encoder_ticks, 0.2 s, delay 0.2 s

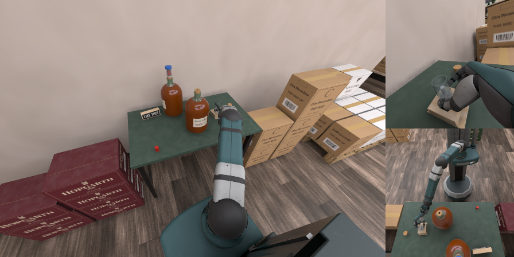R joints 38 72 61 -16 67, 734 -481 67, 81 7 -58, 8 -100 0, 26, tips 16 18 124, 16 75 125, 6 44 74. Torso joints 521. Camera 12 135 794, 61 -32 -72, -47 -88 0
2481,2873,2737,1871,2810,26,16,18,124,16,75,125,6,44,74,521

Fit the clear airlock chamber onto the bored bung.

2477,2893,2707,1878,2812,35,15,12,124,15,82,126,6,44,75,521
